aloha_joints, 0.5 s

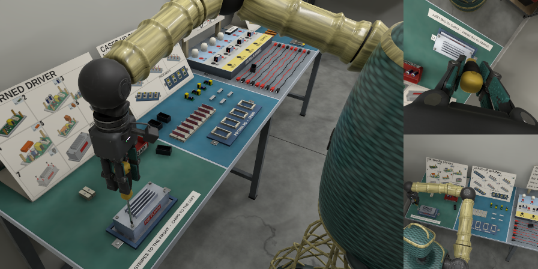R joints 103 -2 85 95 -77 -83 85, 566 312 222, -1 1 -100, -17 99 1, 31. Torso joints 637. Base. Camera 197 647 726, 37 -69 -62, -87 -49 3
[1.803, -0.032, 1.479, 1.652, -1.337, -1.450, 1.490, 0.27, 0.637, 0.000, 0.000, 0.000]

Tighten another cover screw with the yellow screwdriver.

[1.747, -0.033, 1.534, 1.647, -1.394, -1.514, 0.471, 0.23, 0.636, 0.000, 0.000, 0.000]
